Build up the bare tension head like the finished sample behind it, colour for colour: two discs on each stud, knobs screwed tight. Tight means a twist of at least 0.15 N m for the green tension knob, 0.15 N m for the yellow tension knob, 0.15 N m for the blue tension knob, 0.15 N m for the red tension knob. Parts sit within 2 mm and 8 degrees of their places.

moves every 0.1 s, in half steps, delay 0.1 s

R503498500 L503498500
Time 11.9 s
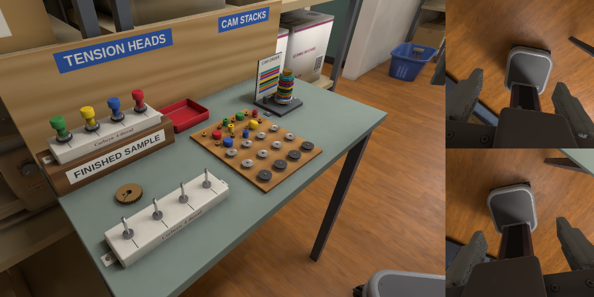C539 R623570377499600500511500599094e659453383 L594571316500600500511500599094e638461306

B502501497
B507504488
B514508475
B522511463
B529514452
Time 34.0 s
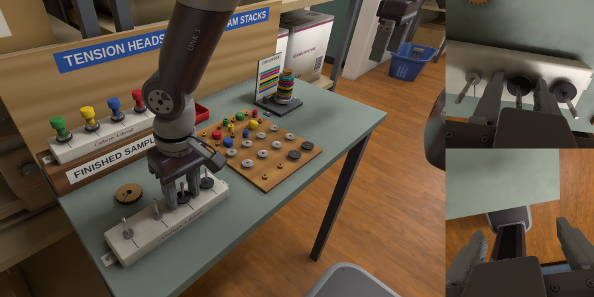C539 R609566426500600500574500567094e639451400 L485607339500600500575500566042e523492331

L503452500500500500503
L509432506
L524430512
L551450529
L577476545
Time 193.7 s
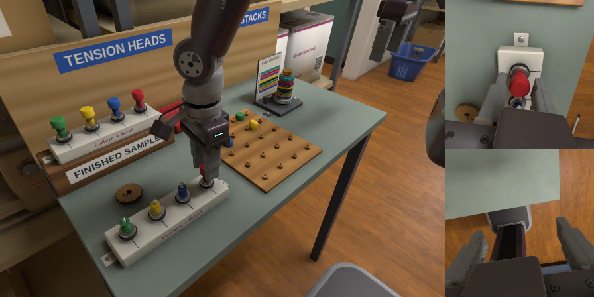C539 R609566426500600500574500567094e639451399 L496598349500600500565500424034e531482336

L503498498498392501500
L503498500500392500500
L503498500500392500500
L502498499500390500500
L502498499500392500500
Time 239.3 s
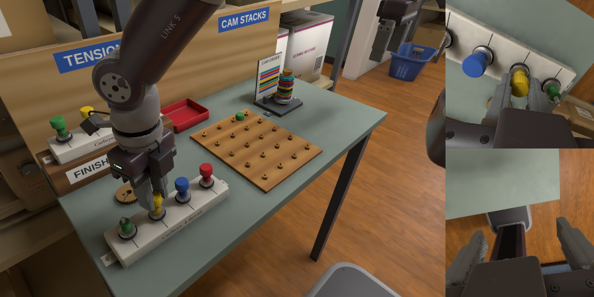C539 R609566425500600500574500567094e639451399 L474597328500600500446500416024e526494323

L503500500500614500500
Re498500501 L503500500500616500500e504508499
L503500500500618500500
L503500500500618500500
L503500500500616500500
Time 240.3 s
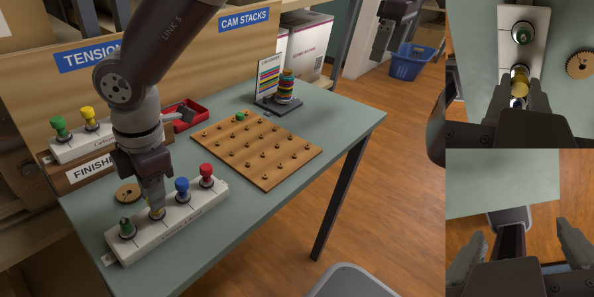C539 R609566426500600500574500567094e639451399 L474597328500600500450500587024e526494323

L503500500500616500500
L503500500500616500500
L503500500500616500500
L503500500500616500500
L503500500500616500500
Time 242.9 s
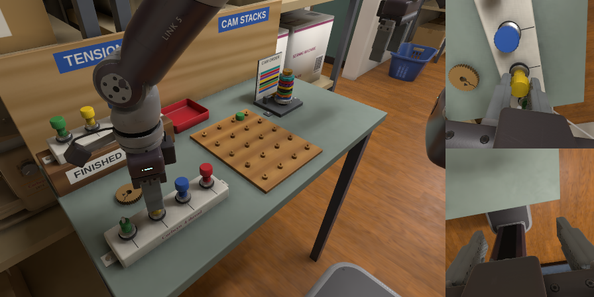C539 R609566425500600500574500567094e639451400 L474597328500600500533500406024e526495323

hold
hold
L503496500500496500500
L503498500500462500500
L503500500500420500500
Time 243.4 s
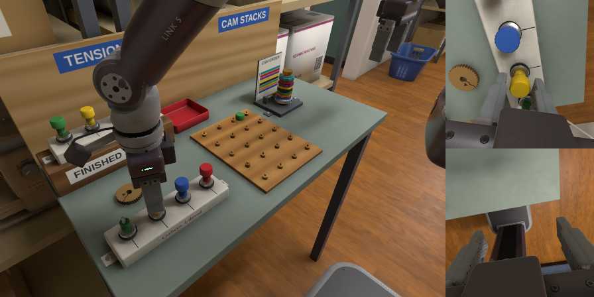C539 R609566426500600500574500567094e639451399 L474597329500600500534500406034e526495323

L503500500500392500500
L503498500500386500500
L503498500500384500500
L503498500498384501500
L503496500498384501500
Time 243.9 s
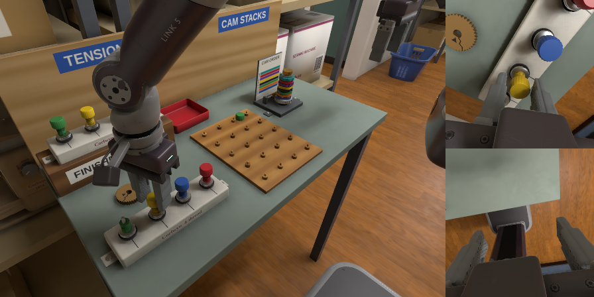C539 R609566426500600500574500567094e639451399 L474598329500600500594500466034e526495323

L503496500500384500500
L503496498500384500500
L503498498500384500500
L503498500500384500500
L503498500500384500500
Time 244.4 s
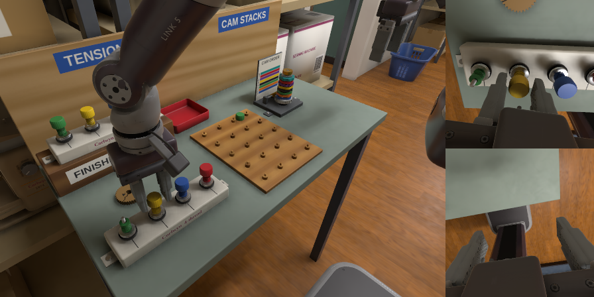C539 R609566425500600500574500567094e639451399 L474598329500600500577500564034e526495323

L503498500498386501500
L503498500498386501500
L503498500500384500500
L503496500500384500500
L503496500500384500500
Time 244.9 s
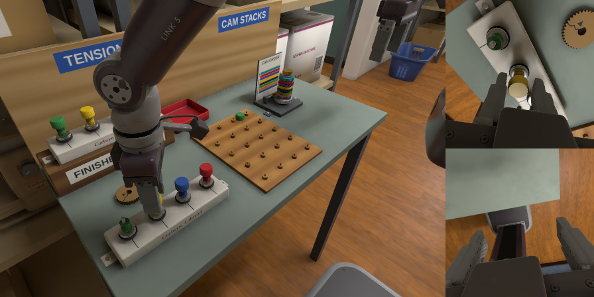C539 R609566426500600500574500567094e639451399 L474598329500600500483500599034e526495323

L503498500501384502500
Re498500501 L502498499500384503500e504506499
L502498499498386501500
L504496499500384500500
L504498499500384500500
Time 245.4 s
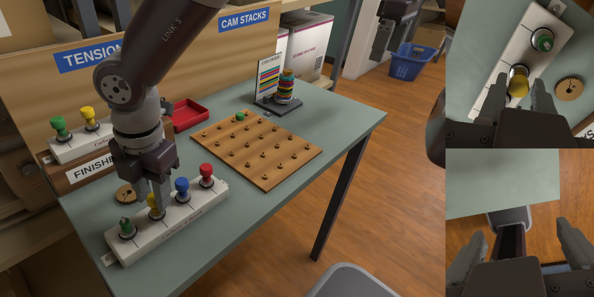C539 R609566426500600500574500567094e639451400 L474598329500600500407500536034e526495323

L503498500500384500500
L503498500500386500500
L503496500498384501500
L503496500498388501500
L503498500500422503500
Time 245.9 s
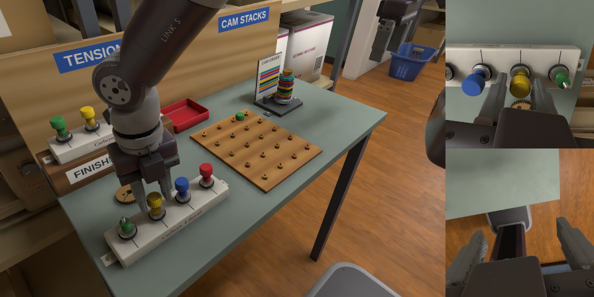C539 R609566425500600500574500567094e639451400 L474598329500600500422500438034e526495323

L502498499501466502500
L502498499500492500500
L503498500500500500486
hold
hold
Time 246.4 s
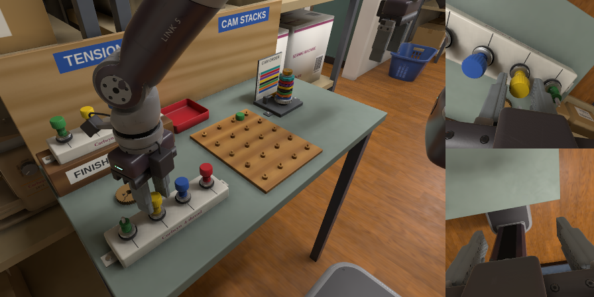C539 R609566425500600500574500567094e639451400 L474598329500600500448500414025e526495323

hold
L504496502500504500494
L504496502500538500500
L504496502500582500500
L504496502500608500500
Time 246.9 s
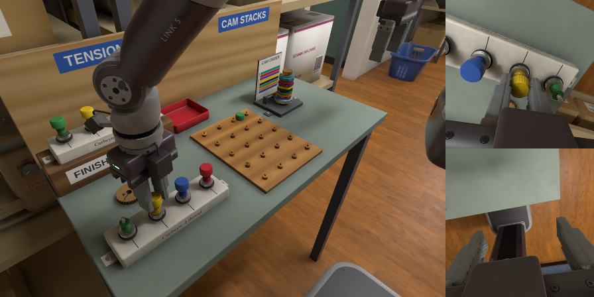C539 R609566425500600500574500567094e639451400 L474598329500600500434500425025e526495323

L503496500500616500500
L503496500500618500500
L503496500500616500500
L503496500500616500500
L503496500500616500500
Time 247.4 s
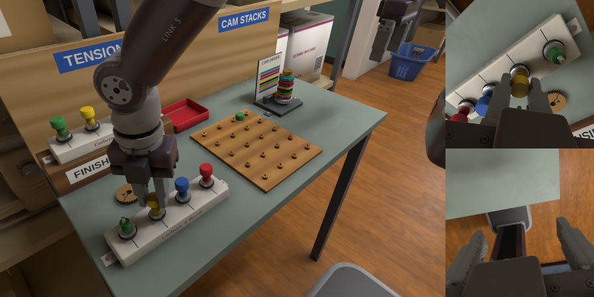C539 R609566425500600500574500567094e639451400 L474598329500600500402500518025e526494323

L503496500500616500500
L503496500500616500500
L503496500500616500500
Re498500501 L503496500500616500500e503508500
L503496500499616498500
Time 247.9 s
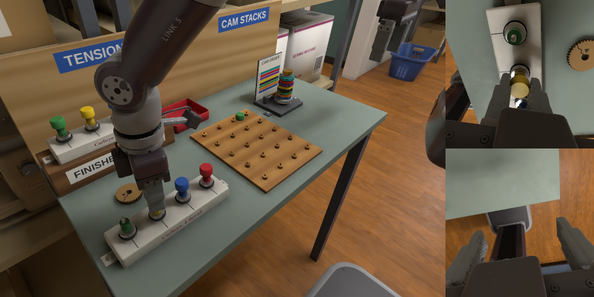C539 R609566425500600500574500567094e639451400 L474598328499600500466500594025e526494323

L503496500499616498500
L501496502500614500500
L502496503500616500500
L502496503500616500500
L502496503500616500500
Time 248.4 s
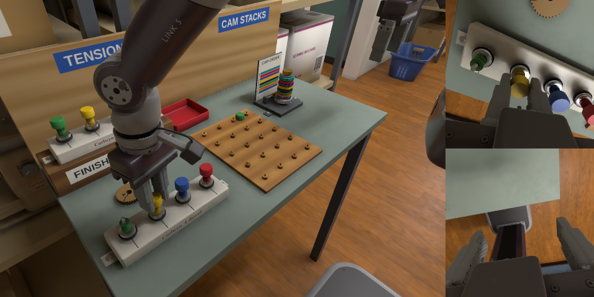C539 R609566425500600500574500567094e639451400 L474598328500600500564500577025e526495323

L502496503502616499500
L504496502502616499500
L504496502500616500500
L504496502500616500500
L504496502500616500500
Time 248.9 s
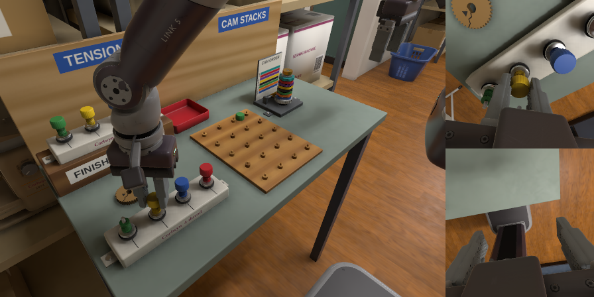C539 R609566425500600500574500567094e639451400 L474598328500600500599500484025e526495323

L504496502502616499500
L504496502502616499500
L504496502500612500500
L504496502500578500500
L504496502500534500500
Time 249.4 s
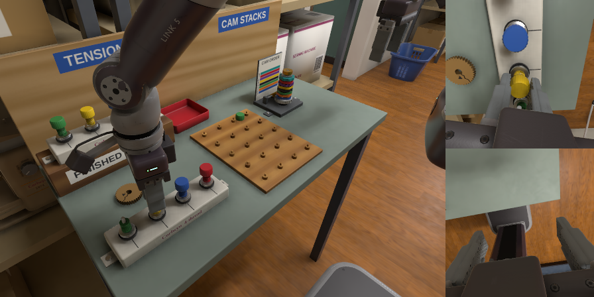C539 R609566425500600500574500567094e639451400 L474598328500600500540500408025e526495323

hold
hold
L504496502500500500510
hold
L504498502500496500500
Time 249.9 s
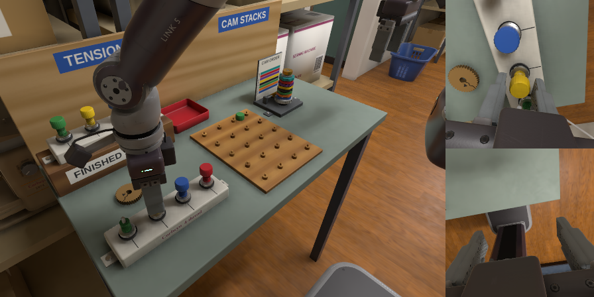C539 R609566426500600500574500567094e639451400 L474598329500600500532500405035e526494323

L504498499500462500500
L503498498500418500500
L502498499500392500500
L503498500500384500500
L503498500500384500500
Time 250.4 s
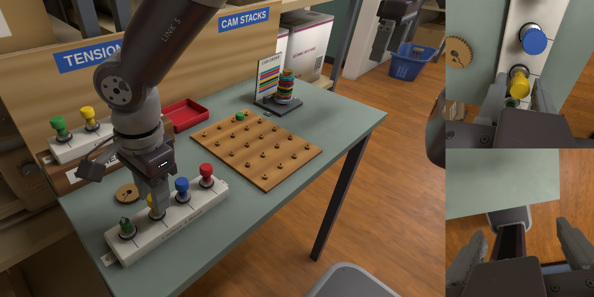C539 R609566425500600500574500567094e639451400 L474598329500600500579500439035e526494323

Re498500501 L503496500498384501500e504506499
L503498500498384501500
L503498500500384500500
L503498498500384500500
L503498498500384500500
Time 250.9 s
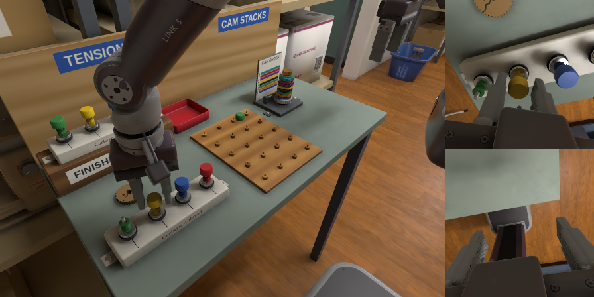C539 R609566426500600500574500567094e639451400 L474598329500600500593500538035e526495323

L503496500500386500500
L503496500500386500500
L503498500500384500500
L503498500498384501500
L503498500498384501500
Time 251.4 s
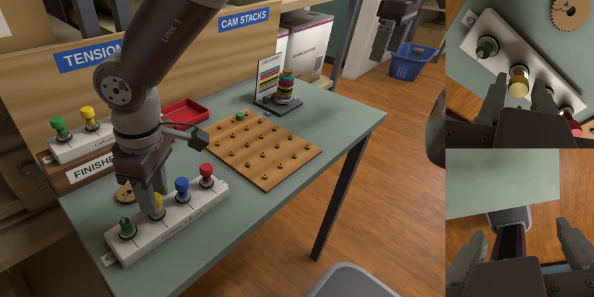C539 R609566426500600500574500567094e639451400 L474598329500600500514500599035e526495323

L503496500500384500500
L502498499501384502500
L502498499501384502500
L503498500500384500500
L503496500500384500500
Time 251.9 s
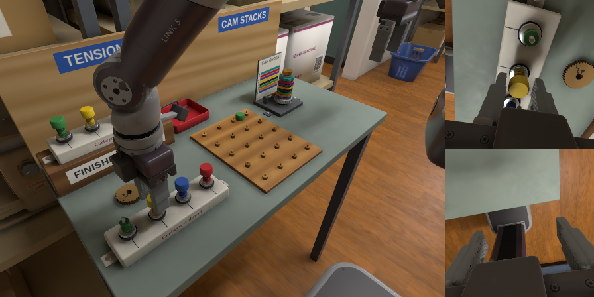C539 R609566425500600500574500567094e639451400 L474598329500600500422500563035e526495323

L503496500498384501500
L503498500498386501500
L503498500500386500500
L503498500500384500500
L502496499500384500500
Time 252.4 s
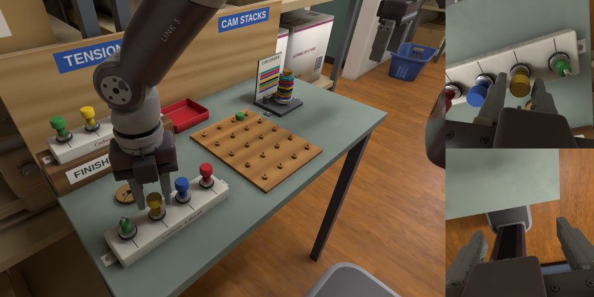C539 R609566426500600500574500567094e639451400 L474598329500600500406500465035e526495323

L503498500498388501500
Re498500501 L504498499498422501500e506504501
L504498499500466503500
L502496499501492502500
L503496500500500500485
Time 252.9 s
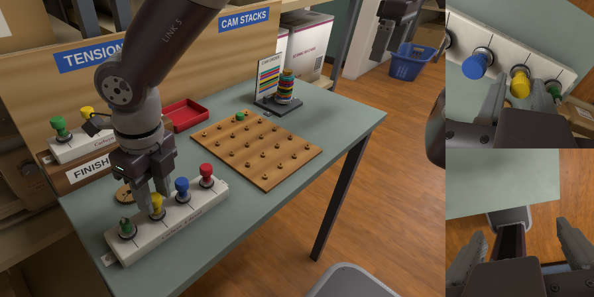C539 R609566426500600500574500567094e639451400 L474598329499600500448500414035e526495323

L503498500
hold
hold
L504498502500504500495
L504498502500538500500
L504498502500582500500
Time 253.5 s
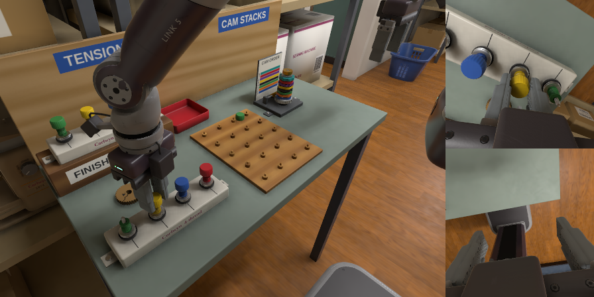C539 R609566425500600500574500567094e639451400 L474598328500600500448500415025e526495323

L504498502502608499500
L504498502502616499500
L504498502502618499500
L504498502502618499500
L504498502502618499500
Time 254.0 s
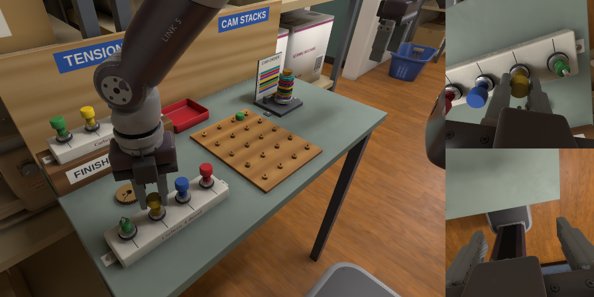C539 R609566425500600500574500567094e639451400 L474598328500600500401500486025e526495323

L504498502502618499500
L504498502502616499500
L504498502500616500500
L504498502500618500500
L504498502499618498500
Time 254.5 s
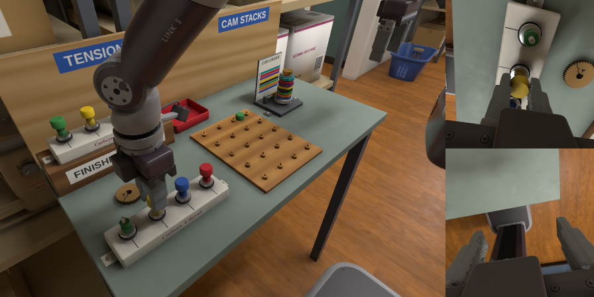C539 R609566425500600500574500567094e639451400 L474598328499600500438500578025e526495323

L504498502499618498500
L504498502500618500500
L504498502502618499500
L504498502502618499500
L504498502500616500500
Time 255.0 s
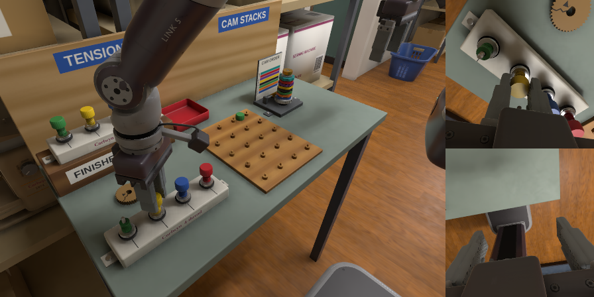C539 R609566425500600500574500567094e639451400 L474598328500600500536500593025e526494323

Re498500501 L504498502500616500500e503506500
L504498502500618500500
L504498502500618500500
L504498502500618500500
L504498502500618500500
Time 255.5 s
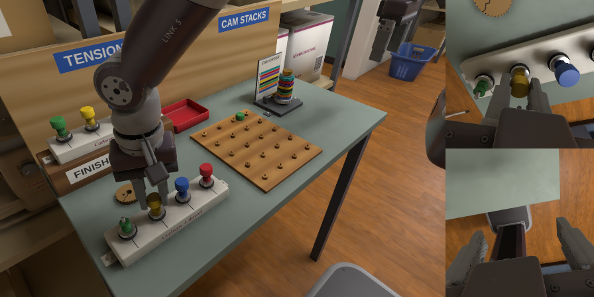C539 R609566425500600500574500567094e639451400 L474598328500600500599500517025e526495323

L504498502500618500500
L504498502500618500500
L504498502500616500500
L504498502500614500500
L504498502500580500500
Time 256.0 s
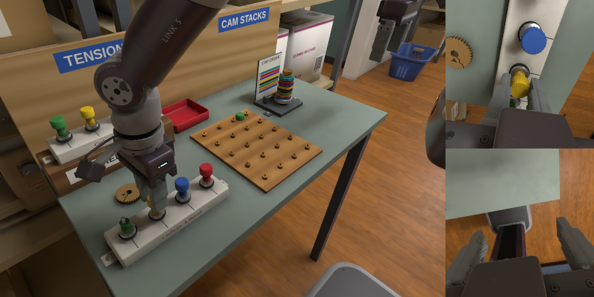C539 R609566425500600500574500567094e639451400 L474598328499600500564500423025e526495323

L504498502500536500500
hold
hold
L503498500
hold
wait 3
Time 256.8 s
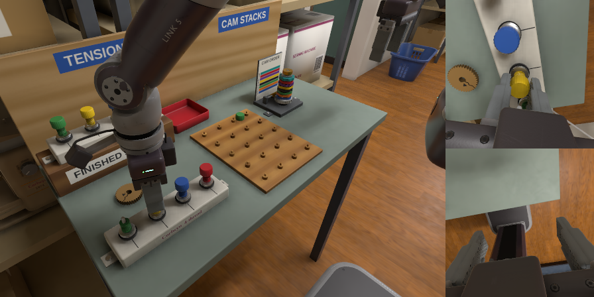C539 R609566425500600500574500567094e639451400 L474598328499600500533500406025e526495323

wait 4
L503498500500500500510
hold
hold
hold
L504496499500480500500
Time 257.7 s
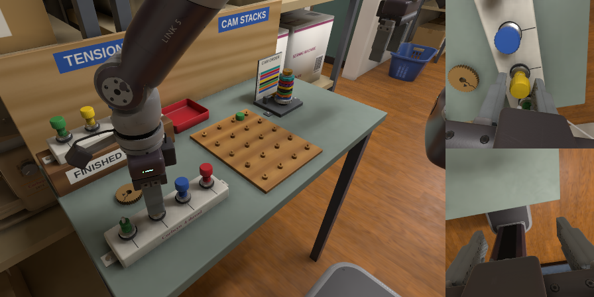C539 R609566426500600500574500567094e639451400 L474598329499600500533500406035e526495323

L504496499500440500500
L503498500500408500500
L501498502500394500500
L503498500500392500500
L503496500500390500500
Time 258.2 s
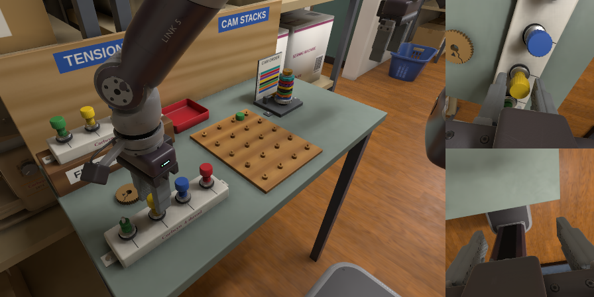C539 R609566426500600500574500567094e639451400 L474598329500600500584500446035e526495323

L503496500500390500500
L503498500500392500500
L502498499500392500500
L502498499500392500500
L503498500500392500500
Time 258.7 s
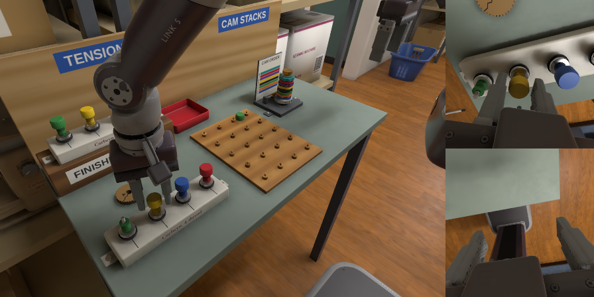C539 R609566426500600500574500567094e639451400 L474598329500600500592500540035e526494323

L504498499500392500500
L504498499500392500500
L503498500500392500500
L503498500500392500500
L503496500500392500500
